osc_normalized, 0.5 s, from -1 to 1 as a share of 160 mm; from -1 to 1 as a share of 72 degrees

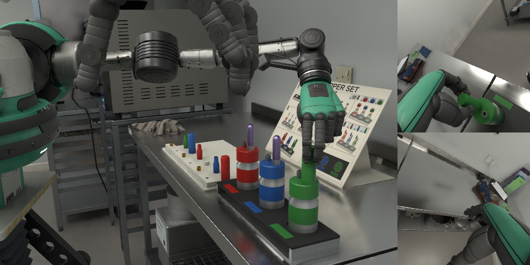R 338 -404 398, -1 0 -100, 98 -19 -1, 96, tips 15 -12 123, 21 106 124, 4 106 125, -13 107 122, -28 104 102. L 595 -10 201, 0 -1 -100, 17 99 -1, 18, tips 18 -30 124, 24 -64 125, 6 -63 124, -10 -43 56, -22 -42 51. Base. Camera 351 -692 426, 5 97 -25, 100 -6 -3

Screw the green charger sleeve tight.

[0.000, 0.000, 0.000, 0.000, 0.000, 0.000, -1.00, 0.000, 0.000, 0.000, 0.000, 0.000, 0.000, 0.000, 0.000, 0.000, 0.000, 0.000, 0.000, 0.000, 0.000, 0.000, 0.001, 0.000, 0.057, 0.005, 0.000, 0.058, 0.47, 0.014, 0.166, 0.054, 0.018, -0.101, 0.026, 0.001, -0.095, 0.025, 0.000, 0.000, 0.000, 0.000, 0.000, 0.000, 0.000, 0.000, 0.000]
